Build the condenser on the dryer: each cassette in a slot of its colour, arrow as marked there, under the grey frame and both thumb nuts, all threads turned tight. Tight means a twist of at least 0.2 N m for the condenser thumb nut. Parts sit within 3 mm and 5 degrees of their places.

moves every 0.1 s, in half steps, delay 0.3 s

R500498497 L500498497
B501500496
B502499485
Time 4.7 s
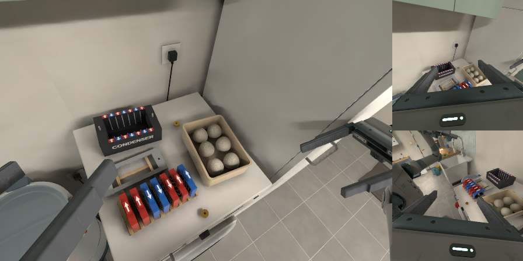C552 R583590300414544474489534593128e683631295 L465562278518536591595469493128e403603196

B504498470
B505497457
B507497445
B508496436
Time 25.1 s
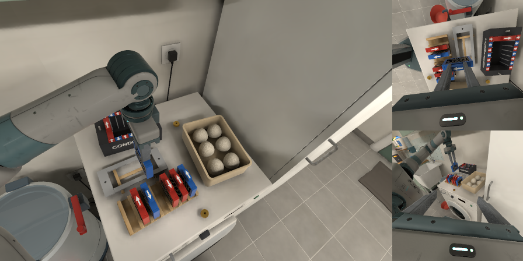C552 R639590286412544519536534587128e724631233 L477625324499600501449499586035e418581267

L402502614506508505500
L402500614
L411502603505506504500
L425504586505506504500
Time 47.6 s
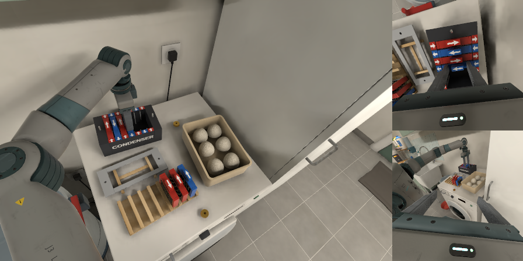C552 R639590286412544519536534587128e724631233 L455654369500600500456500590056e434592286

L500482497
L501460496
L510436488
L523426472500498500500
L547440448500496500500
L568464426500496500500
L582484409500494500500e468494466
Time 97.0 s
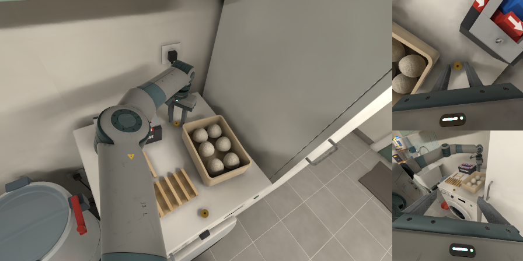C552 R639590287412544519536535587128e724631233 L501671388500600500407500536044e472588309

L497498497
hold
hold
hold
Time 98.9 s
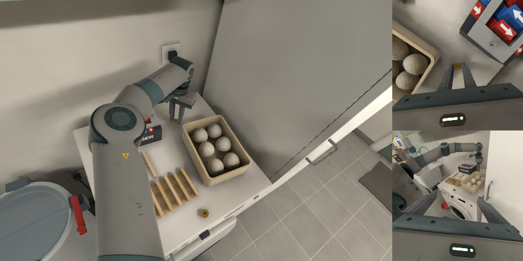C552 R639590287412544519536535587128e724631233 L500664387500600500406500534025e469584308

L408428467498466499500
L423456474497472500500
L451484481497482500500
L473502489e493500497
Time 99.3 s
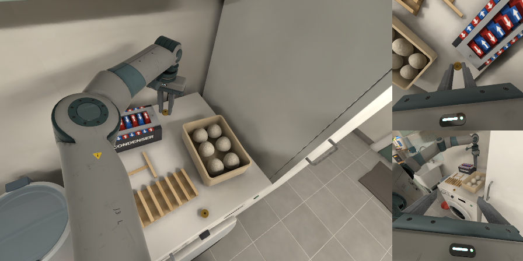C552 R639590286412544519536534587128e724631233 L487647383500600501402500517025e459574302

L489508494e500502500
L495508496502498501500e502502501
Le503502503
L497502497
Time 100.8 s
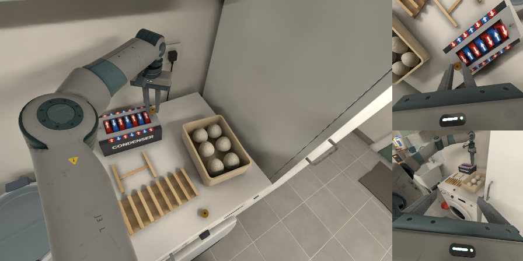C552 R639590286412544519536534587128e724631233 L477645380500600500400500504025e453573298

L500516497
L500520497
L498520496
hold
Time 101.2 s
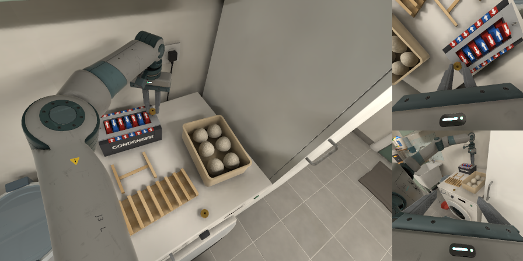C552 R639590286412544519536534587128e724631233 L477646381501600500400501504025e453574299

hold
hold
L500506497500520500500
L500506497500542500500
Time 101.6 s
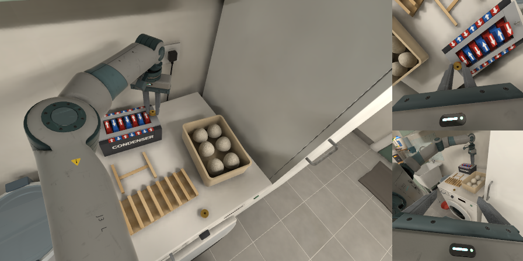C552 R639590287412544519536535587128e724631233 L477648381500600500400501504025e453575299

L500506497500580500500e505508504
L500506497500612500500
L498506499500636500500
L497506497500646500500e502514504
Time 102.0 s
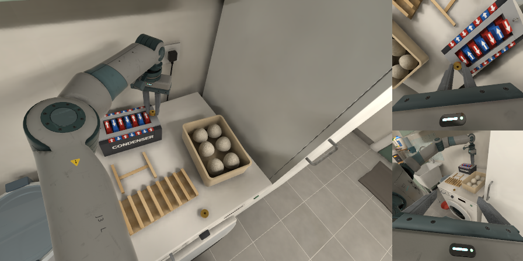C552 R639590286412544519536534587128e724631233 L477648381500600500401500512025e453575299

L496504499500650500500
L496504499501652498500
L496504499501652498500e500512503
L497504500501652498500
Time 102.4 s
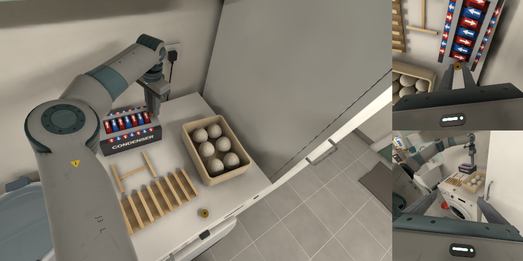C552 R639590286412544519536534587128e724631233 L477648380500600500429500571024e453576299

L496504502503652500500
L496504502503652500500e503510505
L496504502503652500500
L497504500503654500500
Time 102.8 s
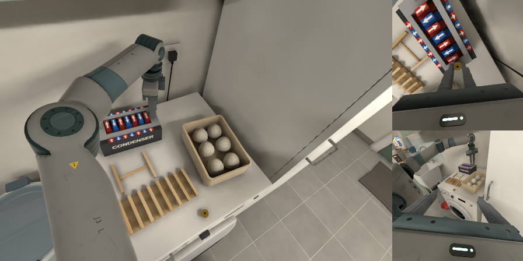C552 R639590286412544519536534587128e724631233 L477648380501600499504501600024e452578299

L497502500503654500500e500508500
L497502500503648500500
L499502502503624500500
L499502502503596500500
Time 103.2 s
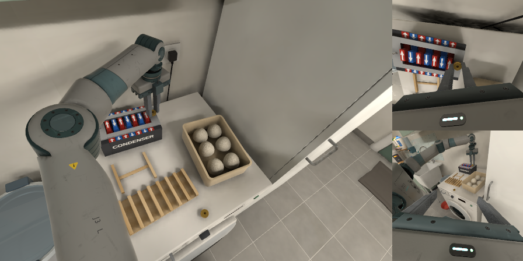C552 R639590286412544519536534587128e724631233 L477648380500600499583500556024e452580299

L499502502501560498500
hold
hold
hold
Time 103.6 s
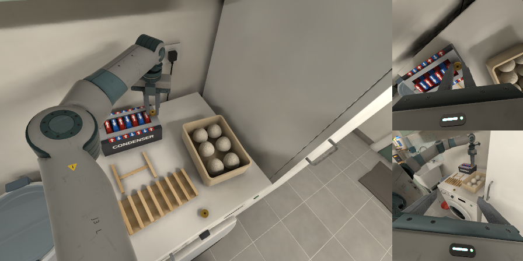C552 R639590286412544519536534587128e724631233 L477648380500600499600500499024e452580299

hold
hold
L499502502501500498510
hold
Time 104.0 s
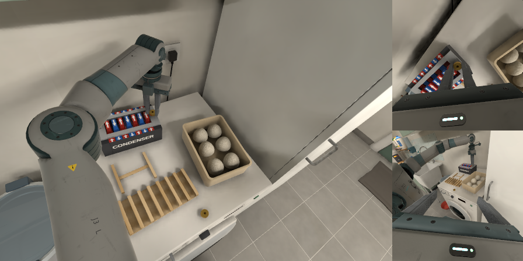C552 R639590286412544519536534587128e724631233 L477648380500600499599500486024e452581299

hold
hold
L500498497501496498500
L500498497500478500500
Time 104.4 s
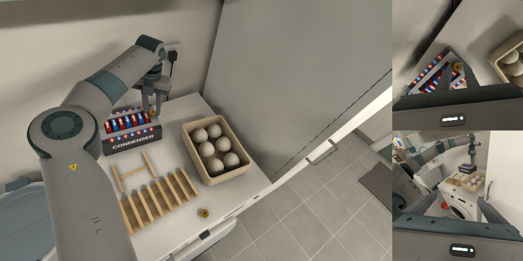C552 R639590287412544519536535587128e724631233 L477649381500600499599500486034e452581299

L500498497500452500500e506498502
L500498497500416500500
L500498497500384500500e506492502
L500498497500364500500
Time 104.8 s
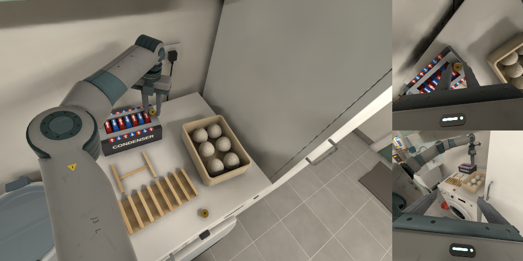C552 R639590286412544519536534587128e724631233 L477649381500600500600500492034e452581299

L498498496500354500500
L498498499500352500500e507494503
L497498497500350500500
L498498499500350500500e509490505
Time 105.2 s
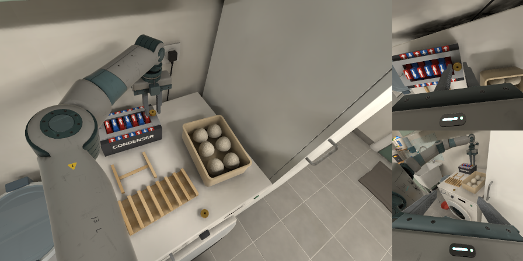C552 R639590286412544519536534587128e724631233 L477649381501600500586500551034e452580299

L498500496499348502500
L500498497499348502500
L500498497500348500500e507492503
L498498499500350500500
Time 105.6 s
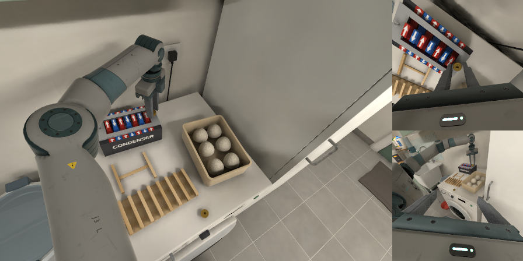C552 R639590286412544519536534587128e724631233 L477649381501600500511500599034e452578299

L497498497500350500500
L498498496500350500500e509488505
L498498496500348500500
L500498497500348500500
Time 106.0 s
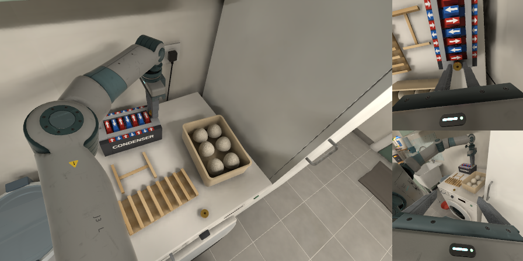C552 R639590286412544519536534587128e724631233 L477649381500600500434500575034e452577299

L498498499500348500500e510492503
L498498499500348500500
L497498497500350500500e512486504
L498498496500350500500
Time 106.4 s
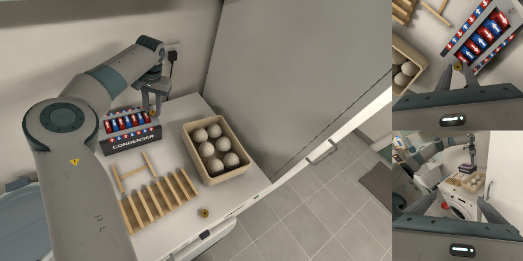C552 R639590286412544519536534587128e724631233 L477649381500600500401500512034e452575299

L498498496500350500500
L500498497500348500500e512492504
L500498497500348500500
L500498497500348500500e512490504
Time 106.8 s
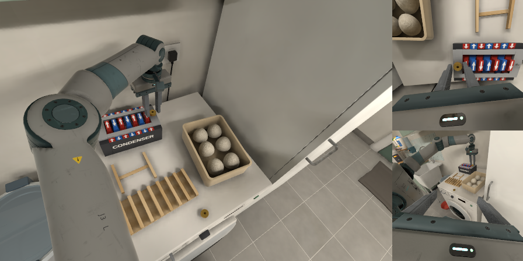C552 R639590286412544519536534587128e724631233 L477649381500600500431500428034e454572299

L500498497500350500500
L498498499500350500500e515486504
L498498499500354500500
L497498497500372500500
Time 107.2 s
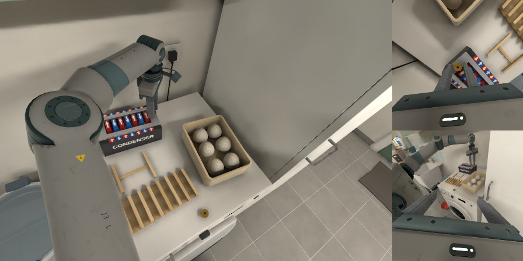C552 R639590287412544519536535587128e724631233 L477649381500600500497500400034e454571299

L498498496500398500500
L498498496500436500500
L500498497500466500500
hold
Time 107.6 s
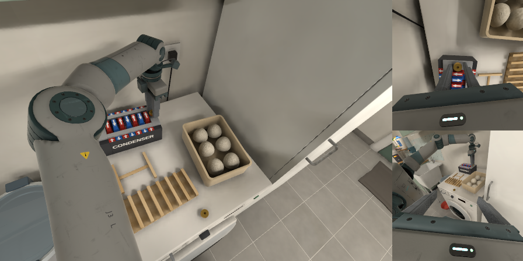C552 R639590286412544519536534587128e724631233 L477649381500600499572499430034e456569299

L498498499500496500478
hold
hold
hold
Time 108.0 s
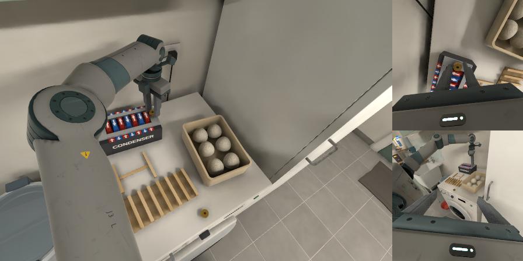C552 R639590286412544519536534587128e724631233 L477649381500600499581499442034e456568299

L500498497503504500500
L500498497501524498500e503502503
L500498497501550498500
L500498497500588500500
L500498497500618500500e500514503
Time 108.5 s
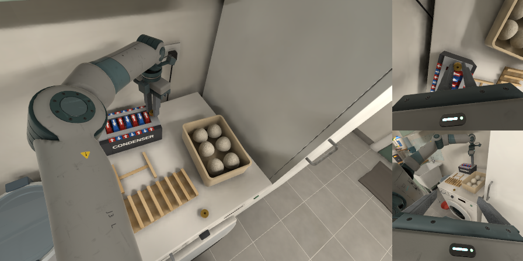C552 R639590286412544519536534587128e724631233 L477649381500600500579500439026e456568299

L497498497501636498500
L497498497501646498500
L497498497501648498500e499516504
L498498499500650500500
